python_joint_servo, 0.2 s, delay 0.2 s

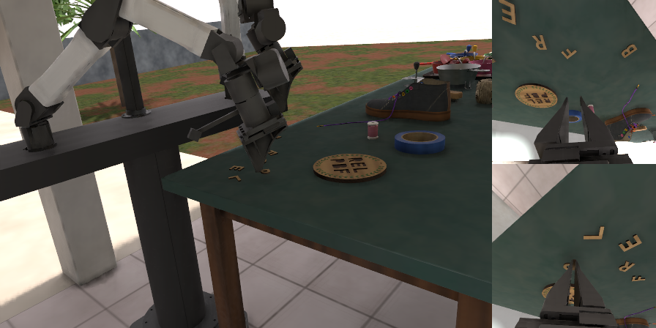R joints 38 55 66 41 84 -19, 464 18 34, 18 27 -94, -84 54 -1, 5. L joints 24 10 116 43 113 67, 375 192 120, 33 28 -90, -71 71 -3, 21. Camera 1088 -512 335, -73 59 -34, 65 75 -10
right.servo_j([0.660, 0.956, 1.149, 0.717, 1.468, -0.327])
right.gripper.move(0.005)
left.servo_j([0.420, 0.175, 2.023, 0.746, 1.974, 1.174])
left.gripper.move(0.021)

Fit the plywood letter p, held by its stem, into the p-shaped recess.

right.servo_j([0.695, 0.961, 1.140, 0.698, 1.622, 0.064])
right.gripper.move(0.000)
